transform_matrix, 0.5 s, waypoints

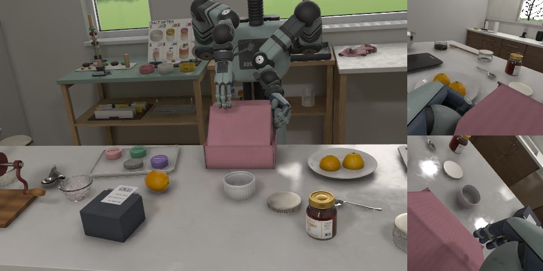R 614 -46 201, -20 5 -98, 98 -5 -20, 81, tips 13 -9 104, 18 85 105, 4 87 105, -11 87 102. L 610 87 112, 74 -38 -56, -44 -90 2, 2, tips 13 -29 105, 18 -44 106, 4 -43 105, -10 -45 102. Base. Camera 1956 163 655, -90 -21 -39, -18 98 -10
right matrix: 0.058 0.978 -0.200 0.614 0.998 -0.049 0.046 -0.046 0.035 -0.202 -0.979 0.201; gripper: 0.081; thumb: 0.013 -0.009 0.104; index: 0.018 0.085 0.105; middle: 0.004 0.087 0.105; ring: -0.011 0.087 0.102
left matrix: 0.507 -0.445 0.738 0.610 -0.236 -0.896 -0.377 0.087 0.829 0.017 -0.559 0.112; gripper: 0.002; thumb: 0.013 -0.029 0.105; index: 0.018 -0.044 0.106; middle: 0.004 -0.043 0.105; ring: -0.010 -0.045 0.102
base: 0.000 0.000 0.000

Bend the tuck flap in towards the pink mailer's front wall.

right matrix: 0.006 0.974 -0.226 0.616 1.000 -0.005 0.004 -0.035 0.003 -0.226 -0.974 0.157; index: 0.018 0.087 0.105
left matrix: 0.508 -0.446 0.737 0.610 -0.238 -0.895 -0.378 0.086 0.828 0.017 -0.560 0.112; gripper: 0.000; thumb: 0.013 -0.034 0.103; index: 0.017 -0.038 0.103
